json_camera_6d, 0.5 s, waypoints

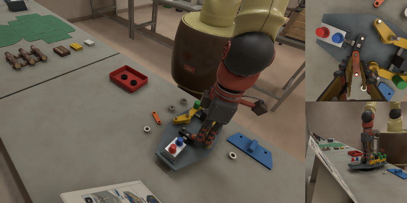R 157 108 497, -8 71 70, 32 -64 69, 16. Base. Camera 504, 8 -71 -70
{"arm": {"position": [0.157, 0.108, 0.497], "rotation": [-0.943, -0.280, 0.181, 0.324, -0.643, 0.694], "gripper": 0.016}, "base": [0.000, 0.000, 0.000]}

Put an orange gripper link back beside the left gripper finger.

{"arm": {"position": [0.156, 0.108, 0.499], "rotation": [-0.943, -0.280, 0.182, 0.324, -0.643, 0.694], "gripper": 0.029}, "base": [0.000, 0.000, 0.000]}
